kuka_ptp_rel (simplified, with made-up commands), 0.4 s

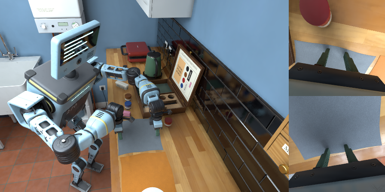R joints 119 24 -91 109 -92 86 -127, 453 -46 18, 6 5 -100, 52 -85 -1, 46. L joints 123 7 -101 54 -83 84 -103, 646 73 17, 6 3 -100, 52 -86 0, 46. Torso joints 397. Base. Camera 844 -665 885, -29 73 -62, 92 39 3

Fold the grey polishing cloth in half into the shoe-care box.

R: PTP_REL {A1 -0.73, A2 -0.11, A3 -0.53, A4 -0.32, A5 -0.83, A6 -0.56, A7 -0.17}
L: PTP_REL {A1 -0.81, A2 -0.10, A3 -0.22, A4 -0.30, A5 -0.42, A6 -0.80, A7 -0.58}
